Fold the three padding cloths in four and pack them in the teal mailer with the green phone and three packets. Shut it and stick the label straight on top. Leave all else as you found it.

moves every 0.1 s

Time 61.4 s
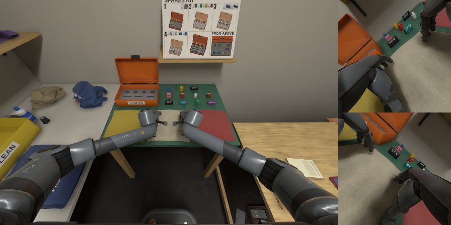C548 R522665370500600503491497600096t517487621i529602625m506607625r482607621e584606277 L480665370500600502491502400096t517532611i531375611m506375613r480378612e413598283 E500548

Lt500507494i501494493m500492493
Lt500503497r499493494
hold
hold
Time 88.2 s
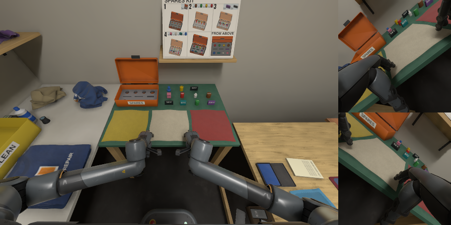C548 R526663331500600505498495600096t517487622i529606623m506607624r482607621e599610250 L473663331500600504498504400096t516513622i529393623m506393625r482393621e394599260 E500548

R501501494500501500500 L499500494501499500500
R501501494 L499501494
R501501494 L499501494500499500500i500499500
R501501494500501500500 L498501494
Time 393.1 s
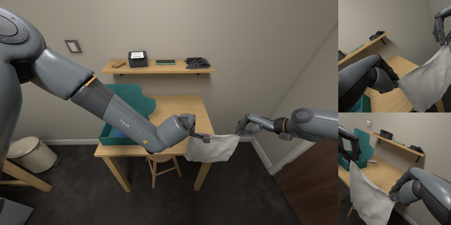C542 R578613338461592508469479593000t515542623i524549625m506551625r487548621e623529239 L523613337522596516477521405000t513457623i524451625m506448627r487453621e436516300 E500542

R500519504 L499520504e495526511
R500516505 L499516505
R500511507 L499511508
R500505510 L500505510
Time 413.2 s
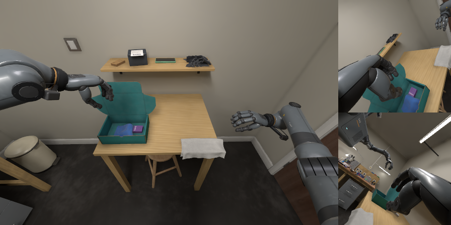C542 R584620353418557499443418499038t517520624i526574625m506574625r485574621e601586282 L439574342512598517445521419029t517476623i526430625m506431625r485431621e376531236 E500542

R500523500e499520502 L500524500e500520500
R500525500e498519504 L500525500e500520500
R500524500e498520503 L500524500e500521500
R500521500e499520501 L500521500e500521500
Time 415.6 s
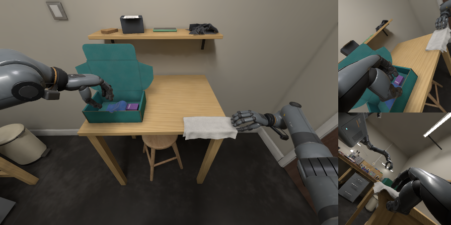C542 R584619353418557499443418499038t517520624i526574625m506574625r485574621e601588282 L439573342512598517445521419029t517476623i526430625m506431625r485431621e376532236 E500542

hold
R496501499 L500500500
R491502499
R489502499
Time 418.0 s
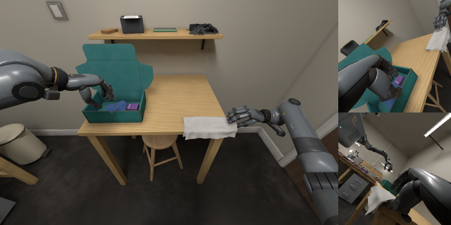C542 R576613353418557499443418499027t517524623i525567625m506567625r486565621e604593275 L439573342512598517445521419029t517476623i526430625m506431625r485431621e376532236 E500542

R501503500i499494500m500494500r500495500
R501502500i499494500m500495500r500495500
R501502500i499494500m500494500r500495500
R501502500i499494500m500494500r500495500
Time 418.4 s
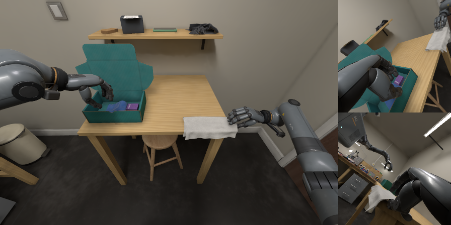C542 R576614352418557499443418499022t517523624i525561625m506561625r486560621e604593275 L439573342512598517445521419029t517476623i526430625m506431625r485431621e376532236 E500542

R502502500i499494500m500494500r500495500
Ri499493500m500494500r500495500
R501502500i499493500m500494500r500495500
R501502500i499493499m500494500r500495500
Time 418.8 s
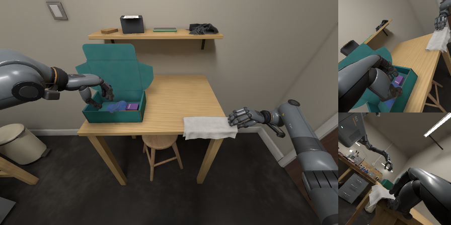C542 R577615353418557499443418499014t517523624i524553626m506553625r487554621e603593276 L439573342512598517445521419029t517476623i526430625m506431625r485431621e376532236 E500542

R502502500i499494499m500494500r500495500
Rt500508499i500496499m500498499r500495500
Rt501517497i499493498m500497498
R500500499t500508500i500499500m500498500
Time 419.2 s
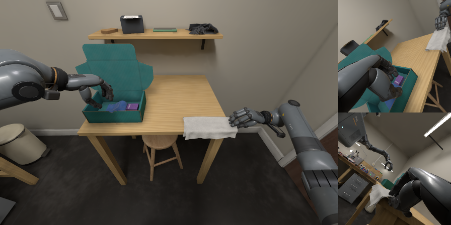C542 R577615353418557499443418499000t517532623i523546624m506548624r487548621e603593276 L439573342512598517445521419029t517476623i526430625m506431625r485431621e376532236 E500542

Rt500504500i500501500r500499500
Rt500507499i500497499m500498499
Rt502518494i499491496m500495497
Rt503528489i499485493m500492495
Rt503528488
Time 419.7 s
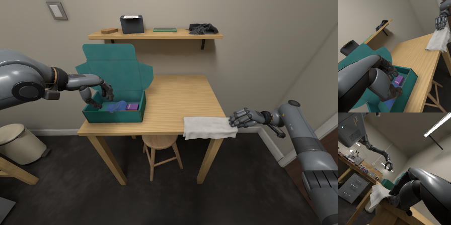C542 R577615352418557499443418499000t517533623i523547624m506547624r487548621e603593276 L439573342512598517445521419029t517476623i526430625m506431625r485431621e376532236 E500542

Rt503527489
Rt503527489m500492496
R499497500500500499500t503527489
R497494500500500497500
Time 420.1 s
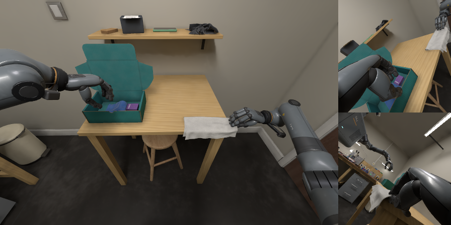C542 R577615352418558499442418499000t517534623i523547624m506546624r487548621e604593275 L439573342512598517445521419029t517476623i526430625m506431625r485431621e376532236 E500542

R495491500500500496500
R493489500500500495500e508496494
R492488500500500494500
R492488499500500494500t504527489
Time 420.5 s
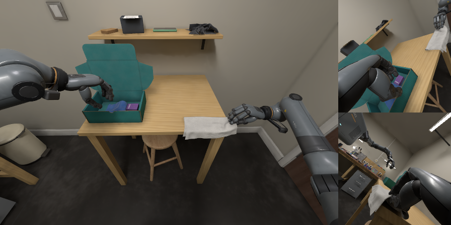C542 R574610352424565499435424499000t516534623i523547624m506546624r487548621e607591273 L439573342512598517445521419029t517476623i526430625m506431625r485431621e376532236 E500542

R491487499500500494500
R490486500500500493500
R488486500500500491500
R487486500501500490500
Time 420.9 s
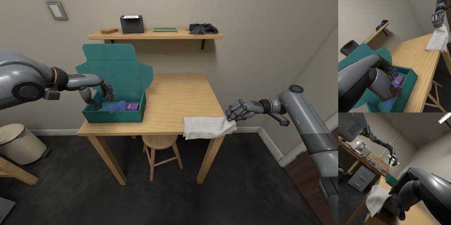C542 R570604352432574499426432499000t516534623i523547624m506546624r487548621e609590271 L439573342512598517445521419029t517476623i526430625m506431625r485431621e376532236 E500542

R486486500501500490500
R486485500500501491500
R486485500500501490500
R485485500500500490500
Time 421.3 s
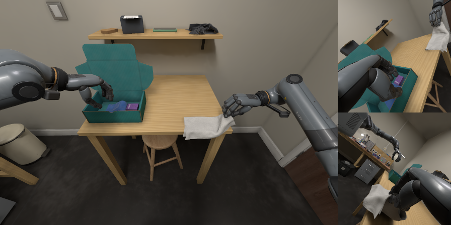C542 R564599352445583500417445499000t516534623i523547624m506546624r487548621e612586270 L439573342512598517445521419029t517476623i526430625m506431625r485431621e376532236 E500542

R485485500500500490500
R485486500500500489500
R485487499501500489500e504486505
R484488499501500490500e504485505
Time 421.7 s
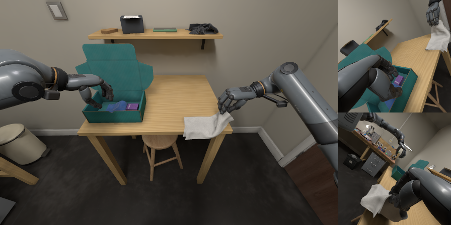C542 R558594352457590500410457499000t516534623i524547624m506546624r487548621e613581272 L440573342512598517445521419029t517476623i526430625m506431625r485431621e376532236 E500542

R485490500500500490500e501488507
R485493500500500490500
R485495500500500490500
R486496500500500491500
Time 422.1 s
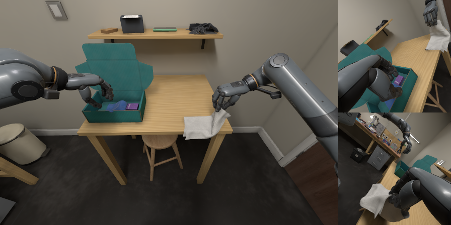C542 R551590352473596500404473499000t516534623i524547624m506546624r487548621e613576275 L439573342512598517445521419029t517476623i526430625m506431625r485431621e376532236 E500542

R487497500500500492500
R488498499500500492500
R489499499501501493500
R491499500501500495500
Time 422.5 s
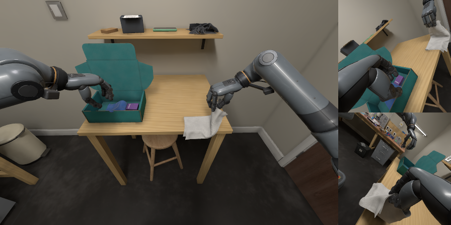C542 R547590352484599500401484499000t516534623i524548624m506546624r487548621e612573279 L440573342512598517445521419029t517476623i526430625m506431625r485431621e376532236 E500542

R495500500500500497500
hold
hold
hold
R497500500500500498500
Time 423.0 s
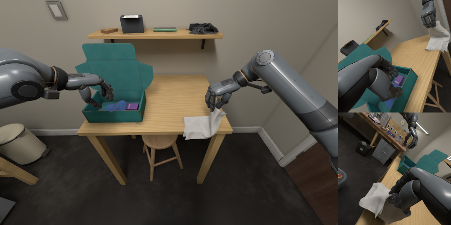C542 R546590352486599500401486499000t516534623i524548624m506546624r487548621e611573280 L439573342512598517445521419029t517476623i526430625m506431625r485431621e376532236 E500542

R493501500500500497500
R491502500500500496500
R490503500500500495500
R489504499500500494500
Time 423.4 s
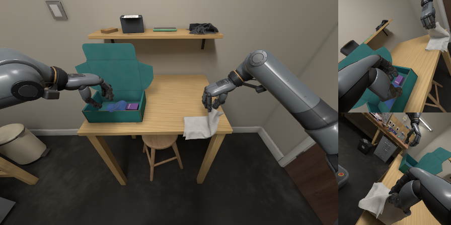C542 R543590352492600500400492499000t516534623i524548624m506546624r487548621e610572282 L439573342512598517445521419029t517476623i526430625m506431625r485431621e376532236 E500542

R488505499500500493500
R487506500501500492500
R486507500501500492500
R487508500500500493500
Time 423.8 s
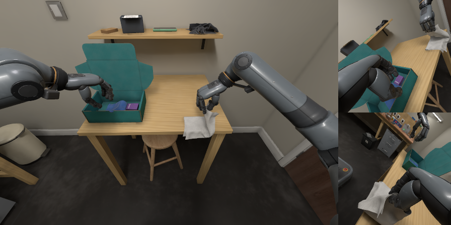C542 R538593352504600501400504499000t516534623i524548624m506546624r487548621e607571285 L440573342512598517445521419029t517476623i526430625m506431625r485431621e376532236 E500542

R487510500500500493500
R487511500500500493500
R487512500500500493500
R488512500500500492500
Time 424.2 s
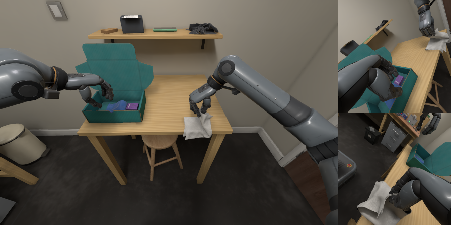C542 R532598352514599500401514499000t516534623i524548624m506546624r487548621e603571289 L439573342512598517445521419029t517476623i526430625m506431625r485431621e376532236 E500542

R489513499500500492500
R490513499500500494500
R491513500500500494500
R492512500501500494500
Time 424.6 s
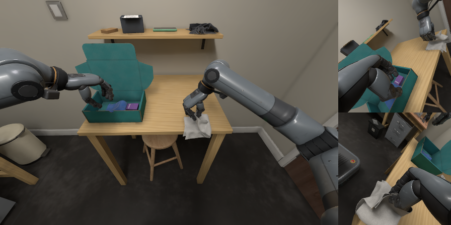C542 R528604352525597500403525499000t516534623i524548624m506546624r487548621e598572293 L439573342512598517445521419029t517476623i526430625m506431625r485431621e376532236 E500542

R493511500501500495500
R493510500500500496500
R494510500500500496500
R496509500500500496500
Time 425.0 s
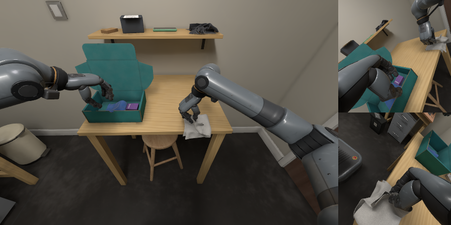C542 R526608352532595500405532499000t516534623i524548624m506546624r487548621e595572295 L440573342512598517445521419029t517476623i526430625m506431625r485431621e376532236 E500542

R497507500500500497500
R498503500
hold
hold
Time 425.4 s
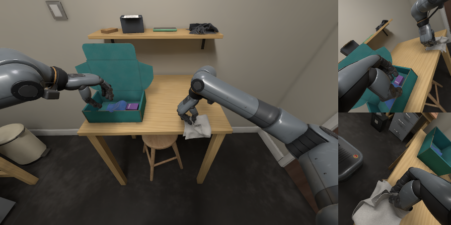C542 R525610352534594500406534499000t516535623i524548624m506546624r487548621e594573296 L439573342512598517445521419029t517476623i526430625m506431625r485431621e376532236 E500542

hold
Rt503524491i499486494m500495497r500501500
R500501500500500501500t502512496i500499498m500505499r499507500
Rt501499500i501512501m500512500r499514500
R500500500500500501500t501493501i501513500m500515500r499516500
R499500500500500502500t500489502i502516500m500513500r499511500
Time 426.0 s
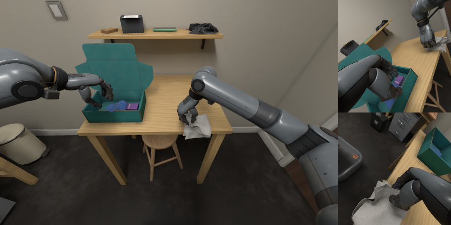C542 R525610352533594500406533499005t517535622i524556624m506557624r486560621e594573295 L439573342512598517445521419029t517476623i526430625m506431625r485431621e376532236 E500542

Rt500492501i501510500m500510500r499506500
R500500500500500501500t500497500i500505500m500505500
R499500500500500501500
R496500499500500503500i500499500
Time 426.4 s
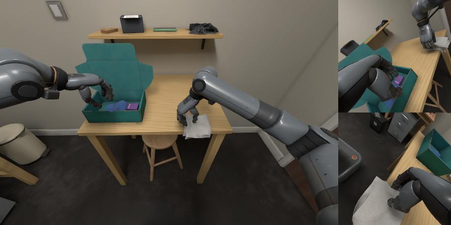C542 R524611352531595500405531499022t517528623i525566624m506566624r486566621e595573295 L439573342512598517445521419029t517476623i526430625m506431625r485431621e376532236 E500542

R493499499500500505500
R492499499500500506500
R492499499500500507500
R492499499500500507500
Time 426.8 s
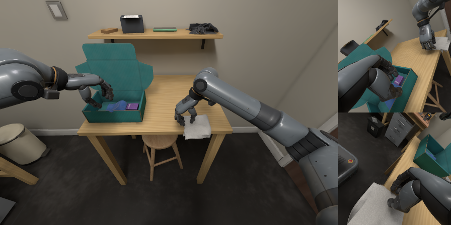C542 R521610351523597500403523499022t517528623i525565624m506566624r486566621e595575294 L440573342512598517445521419029t517476623i526430625m506431625r485431621e376532236 E500542

R491499499500500506500
R490495499500500507500
R490491499500500509500e502500498
R490490500500500509500
